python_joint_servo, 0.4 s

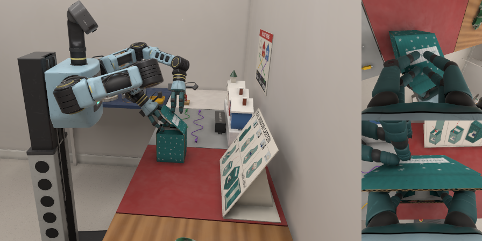R joints 107 -4 -109 114 -118 94 41, 407 50 967, 71 -13 -69, -19 -98 -1, 65, tips 19 -41 131, 19 40 131, -19 41 131, -19 -41 131. L joints 110 45 -107 101 127 -65 127, 458 73 1023, -9 -49 -87, -16 -85 50, 5, tips 19 11 131, 19 -11 131, -19 -10 131, -19 10 131. Torso joints 684. Base. Camera 358 -1272 1466, 8 94 -34, 100 -8 2
right.servo_j([1.875, -0.075, -1.897, 1.988, -2.063, 1.645, 0.722])
right.gripper.move(0.065)
right.move_thumb(0.019, -0.041, 0.131)
right.move_index(0.019, 0.040, 0.131)
right.move_middle(-0.019, 0.041, 0.131)
right.move_ring(-0.019, -0.041, 0.131)
left.servo_j([1.925, 0.778, -1.876, 1.768, 2.219, -1.129, 2.212])
left.gripper.move(0.005)
left.move_thumb(0.019, 0.011, 0.131)
left.move_index(0.019, -0.011, 0.131)
left.move_middle(-0.019, -0.010, 0.131)
left.move_ring(-0.019, 0.010, 0.131)
torso.move(0.684)
base.move(0.000, 0.000, 0.000)

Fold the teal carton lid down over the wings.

right.servo_j([1.861, -0.062, -1.797, 2.009, -1.938, 1.663, 0.693])
right.gripper.move(0.068)
right.move_thumb(0.019, -0.043, 0.131)
right.move_index(0.019, 0.042, 0.131)
right.move_middle(-0.019, 0.043, 0.131)
right.move_ring(-0.019, -0.042, 0.131)
left.servo_j([1.925, 0.777, -1.875, 1.767, 2.220, -1.130, 2.211])
left.move_thumb(0.019, 0.010, 0.131)
left.move_middle(-0.019, -0.011, 0.131)
left.move_ring(-0.019, 0.010, 0.130)
